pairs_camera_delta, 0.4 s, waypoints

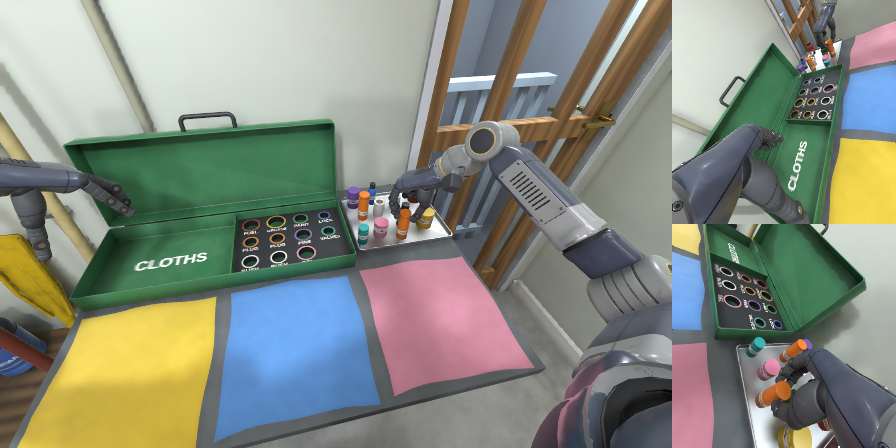R 166 -22 655, 0 74 67, -83 -37 41, 19, tips 15 30 124, 24 66 125, 6 63 125, -10 40 59, -21 40 53. L -386 9 432, 0 74 67, -55 56 -62, 96, tips 15 12 123, 21 -106 124, 4 -106 125, -13 -107 122, -28 -104 102. Base. Head -12 42. Camera 499, 0 -74 -67

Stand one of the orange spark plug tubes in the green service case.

R: position x=-1 y=-22 z=-21 grip=-15 thumb thumb_x=+1 thumb_y=+16 thumb_z=-5 index index_x=-1 index_y=-9 index_z=-2 middle middle_x=-1 middle_y=-7 middle_z=-3 ring ring_x=+0 ring_y=+1 ring_z=-2 little little_x=+0 little_y=+1 little_z=-2 | L: position x=+0 y=+0 z=+0 | base forward=+0 left=+0 turn_left=+0.0 | head pan=-0.1 tilt=+0.1
